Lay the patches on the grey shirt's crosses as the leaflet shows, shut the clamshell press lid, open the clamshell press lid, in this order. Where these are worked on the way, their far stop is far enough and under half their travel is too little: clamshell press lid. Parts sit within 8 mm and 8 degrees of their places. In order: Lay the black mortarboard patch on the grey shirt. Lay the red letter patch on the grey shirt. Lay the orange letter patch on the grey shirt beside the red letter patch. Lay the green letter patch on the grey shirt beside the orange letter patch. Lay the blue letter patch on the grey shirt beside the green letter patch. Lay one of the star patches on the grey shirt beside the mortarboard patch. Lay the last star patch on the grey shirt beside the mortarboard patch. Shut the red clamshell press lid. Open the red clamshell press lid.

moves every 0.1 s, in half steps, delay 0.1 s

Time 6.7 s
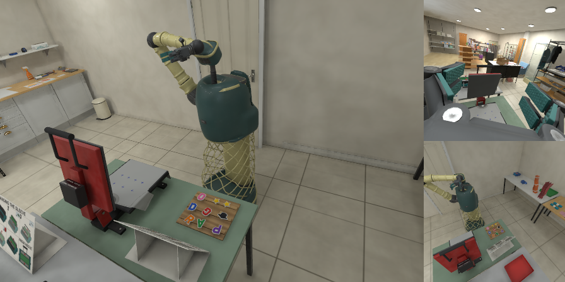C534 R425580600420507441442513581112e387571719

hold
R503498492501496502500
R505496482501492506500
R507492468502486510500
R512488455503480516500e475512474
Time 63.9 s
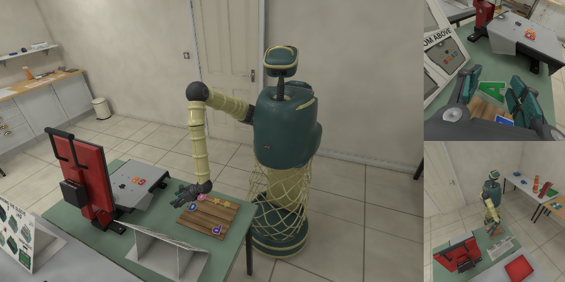C534 R423751485423561520526500597060e472607524

R421472564500512500500e469482553
R421474564501512502500e469486553
R421476564501512502500e468490552
R421478564500512500500e468492552
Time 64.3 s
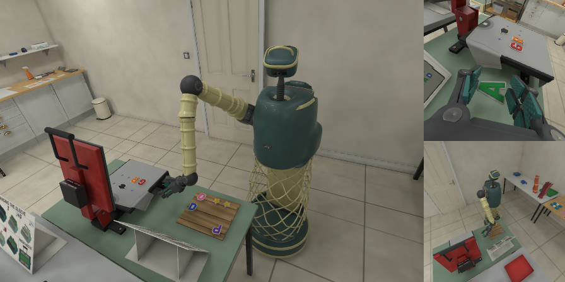C534 R405744499425560527534500594060e464603537

R419480563500510500500e468494552
R419482563501508502500e469498549
R418484561501508502500e469502547
R418488561500508500500e470504546
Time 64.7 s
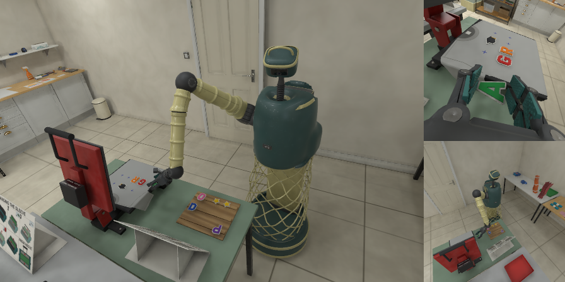C534 R387740513428560533542500591060e457601549

R417490559500506500500e470508544
R416492558501504502500e469512543
R414494557501504502500e468514541
R413500555e467518539
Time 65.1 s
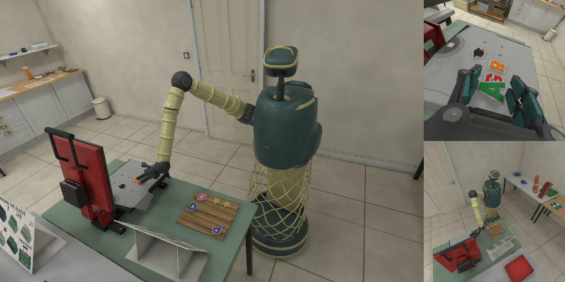C534 R368738526429560537546500589060e449603559

R412504553e466524537
R414510552e467530533
R416520551e464536527
R421528544e463542521
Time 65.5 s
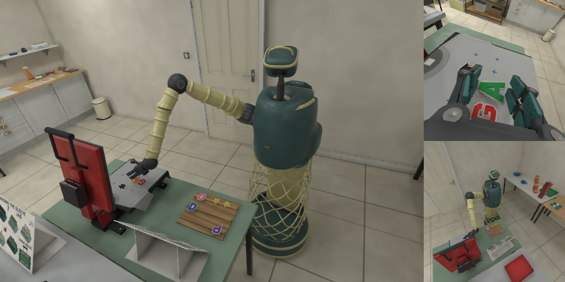C534 R348739539430560538547499588060e442609567

R437538535e466544513
R456542524
R477536513
R495526502
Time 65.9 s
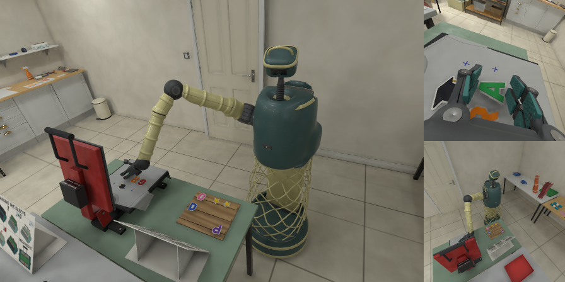C534 R333748547430560538547500588060e434618570

R502512499
hold
R502500499
hold
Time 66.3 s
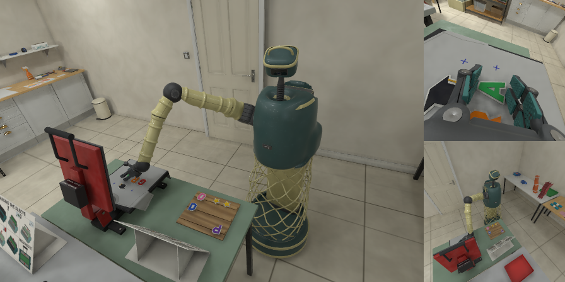C534 R332751548429560538547500588060e433621569

hold
hold
R502500499500500500514
R502500499500500500510
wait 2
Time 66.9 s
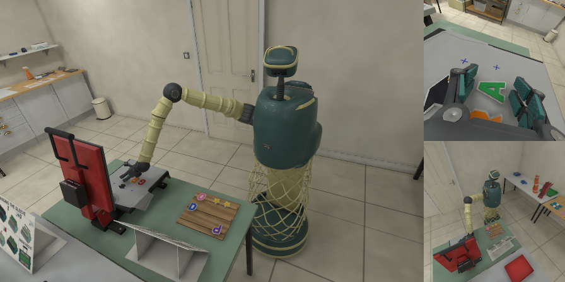C534 R332751548429560538547500588074e433621569

hold
hold
hold
hold
R501484497
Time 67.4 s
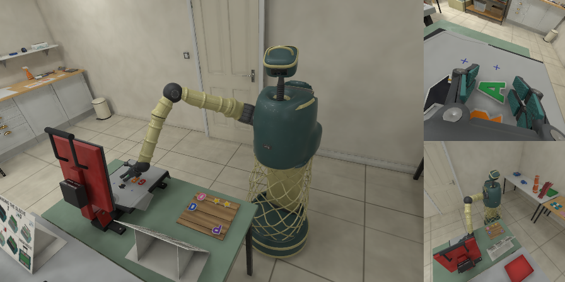C534 R332751548429560538547500588070e433621569

R500458496e511476515
R508436499500508500500e515466519
R519428507500522500500
R528436509500532500500
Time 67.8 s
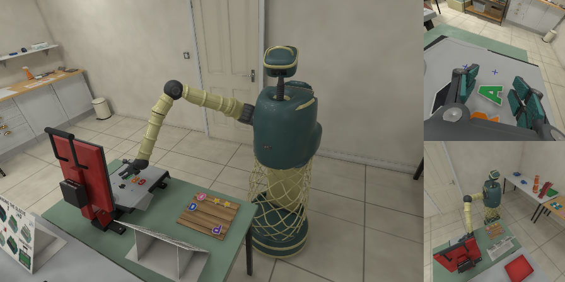C534 R332744547430560539549500587070e435617571

R535454510500536500500
R541468512500538500500e509490491
R546478514499540498500e506496493
R550484514499540498508e504498489
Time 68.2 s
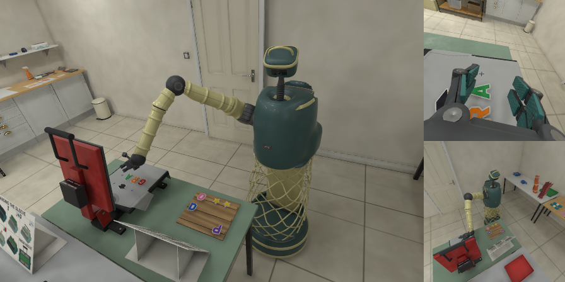C534 R340733550442560555569501572070e439611571

R553486511502538499500e505498487
R557488509502538499500e505500487
R561492510500540500500e504500489
R562494507500540500500e502500490
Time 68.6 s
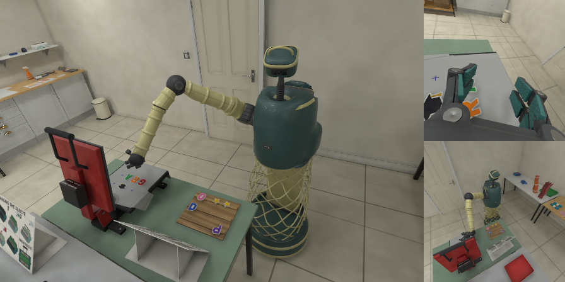C534 R351730553461561569587500549078e440610569

R563494504500538500500e502500490
R567496503502538499500e503502492
R568498500501540497500
R567498498499540498500
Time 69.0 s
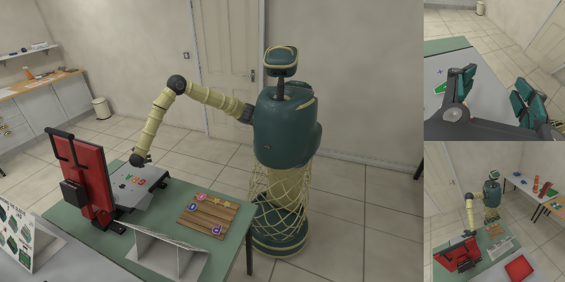C534 R365728554482561577597501523078e441610567

R567498494500538500500
R570498490500538500500
R570498486500540500500e498500501
R570498484500540500500e497502503
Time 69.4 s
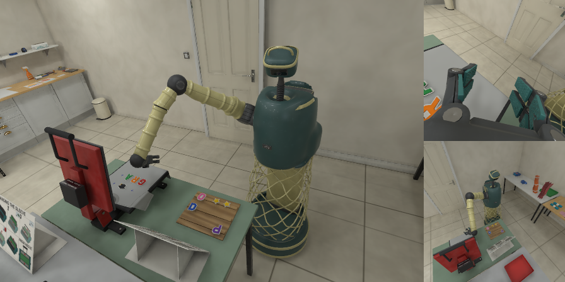C534 R380728553505561579600500494078e442609566

R568500480499538498500e498502501
R568500476499538498500
R568500471500540500500
R567500469500540500500
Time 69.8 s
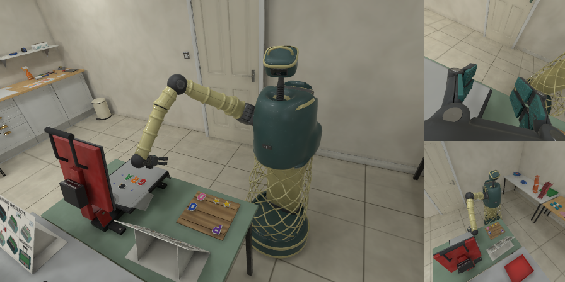C534 R395728549527561574594500466078e442609566

R565502468499538498500e498500505
R561502466499538498500e495502509
R560502462499540498500
R558502458500540500500
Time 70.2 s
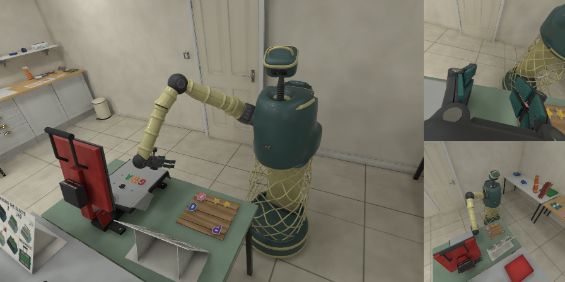C534 R409728542547561564580500440078e443608566

R556504455500538500500
R554504454499538498500
R549506454499540498500
R547508453498540501500
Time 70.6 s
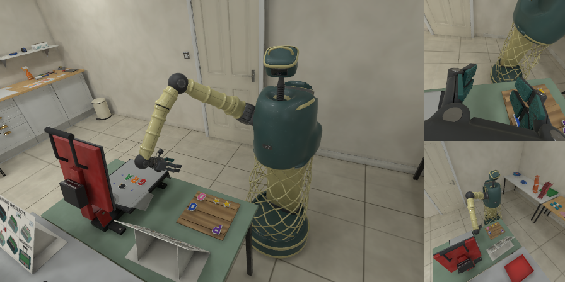C534 R421728532563561548560500420078e443607566

R546508451498538501500e497498512
R543508450500538500500
R538510448500540500500
R533512448498540501500
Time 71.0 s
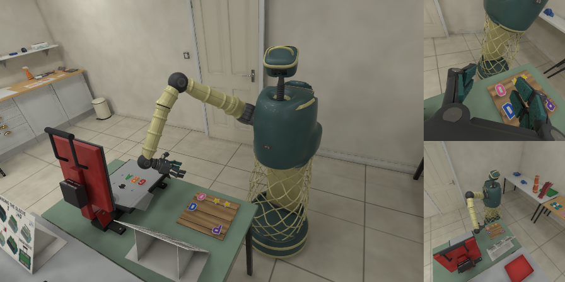C534 R431730522574561528535501406078e443607567

R532516450498538501500
R531518451497538499500
R526524451497540499500
R522532453500540500500
